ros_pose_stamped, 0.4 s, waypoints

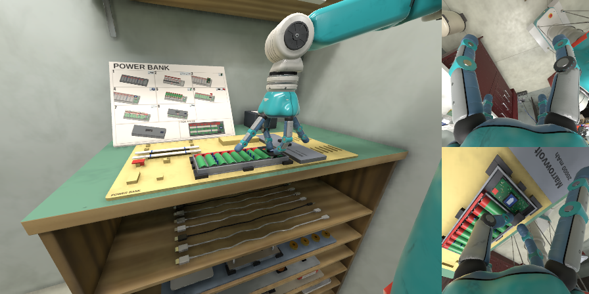R 321 -381 46, 0 0 -100, -92 40 0, 12, tips 0 -13 123, 94 0 111, 0 13 123, -92 0 112. L 387 290 431, 0 0 -100, 0 -100 0, 126, tips 0 73 123, 73 0 123, 0 -73 123, -73 0 123. Base. Head -41 21. Camera 148 -61 175, 70 -62 -35, -66 -75 0
right_pose: {position: {x: 0.3207, y: -0.3808, z: 0.0456}, orientation: {x: 0.547, y: -0.837, z: 0.000, w: 0.001}}
right_gripper: {position: 0.0125}
right_thumb: {thumb_x: 0.0000, thumb_y: -0.0130, thumb_z: 0.1232}
right_index: {index_x: 0.0935, index_y: 0.0000, index_z: 0.1109}
right_middle: {middle_x: 0.0000, middle_y: 0.0128, middle_z: 0.1229}
right_ring: {ring_x: -0.0920, ring_y: 0.0000, ring_z: 0.1122}
left_pose: {position: {x: 0.3866, y: 0.2898, z: 0.4310}, orientation: {x: 1.000, y: 0.000, z: -0.001, w: 0.000}}
left_gripper: {position: 0.1261}
left_thumb: {thumb_x: 0.0000, thumb_y: 0.0727, thumb_z: 0.1231}
left_index: {index_x: 0.0728, index_y: 0.0000, index_z: 0.1231}
left_middle: {middle_x: 0.0000, middle_y: -0.0728, middle_z: 0.1231}
left_ring: {ring_x: -0.0728, ring_y: 0.0000, ring_z: 0.1231}
base: {forward: 0.0000, left: 0.0000, turn_left: 0.000}
head: {pan: -0.721, tilt: 0.360}

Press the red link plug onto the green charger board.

right_pose: {position: {x: 0.4091, y: -0.2695, z: 0.0593}, orientation: {x: 0.544, y: -0.839, z: 0.004, w: 0.002}}
right_gripper: {position: 0.0224}
right_thumb: {thumb_x: 0.0000, thumb_y: -0.0180, thumb_z: 0.1232}
right_index: {index_x: 0.0974, index_y: 0.0000, index_z: 0.1072}
right_middle: {middle_x: 0.0000, middle_y: 0.0179, middle_z: 0.1229}
right_ring: {ring_x: -0.0956, ring_y: 0.0000, ring_z: 0.1088}
left_pose: {position: {x: 0.3868, y: 0.2898, z: 0.4309}, orientation: {x: 1.000, y: 0.000, z: 0.000, w: 0.000}}
head: {pan: -0.723, tilt: 0.360}
